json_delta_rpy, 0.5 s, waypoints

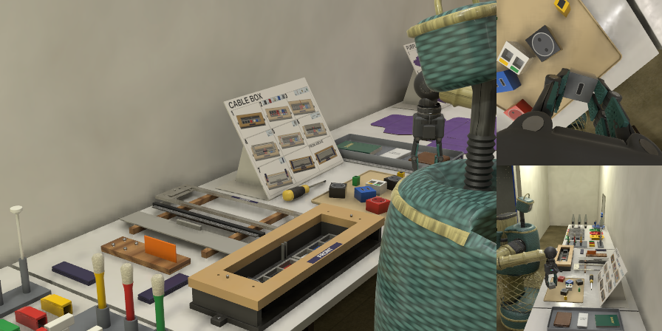R 601 -551 85, -1 0 -100, -73 -68 1, 44. Base. Camera -620 964 698, 77 -57 -30, -60 -80 -2

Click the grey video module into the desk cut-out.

{"arm": {"position": {"x": -39.9, "y": 183.3, "z": 24.0}, "rotation": {"roll": 0.1, "pitch": 0.3, "yaw": -11.1}, "grip": 0.31}, "base": {"forward": 0.1, "left": 0.0, "turn_left": 0.0}}
